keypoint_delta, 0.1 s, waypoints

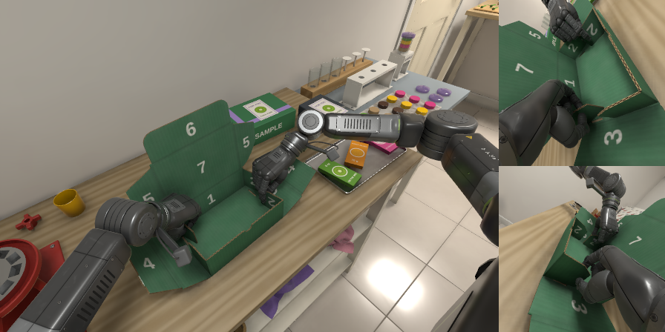R 18 551 444, -27 94 -22, -75 -35 -56, 0, tips 16 44 120, 23 55 123, 5 41 64, -9 38 59, -20 38 56. L -175 544 343, -19 97 14, -58 0 -82, 0, tips 17 -38 106, 19 -51 108, 7 -45 63, -10 -43 56, -22 -42 50. Base. Camera 585, -3 70 71, 100 4 0

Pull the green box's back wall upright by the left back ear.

R496506504507500491508500491t503508497i498488495m500499501r500500499l501501500 L502504500497501495502501502t502485492i504516486m500501500r500501500l500500501 B500500500
